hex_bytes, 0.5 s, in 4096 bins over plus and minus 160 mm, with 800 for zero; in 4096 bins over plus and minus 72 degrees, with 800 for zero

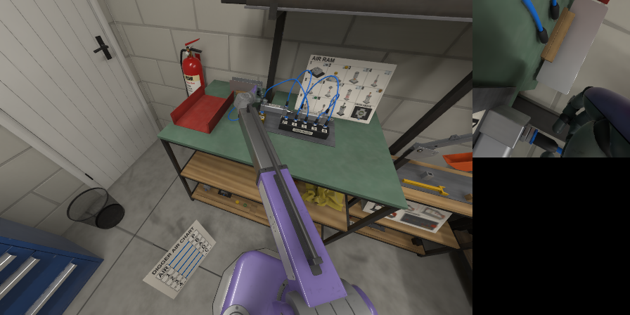R 173 494 877, 91 29 29, -30 -2 95, 9, tips 17 28 104, 17 68 105, 7 36 87, -9 31 78, -18 32 70. Base. Head 20 50. Camera 1396, 0 77 64, 100 0 0

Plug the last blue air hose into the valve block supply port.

741801463800800800E72800800800800800800800800800800800800800800800800800800800800
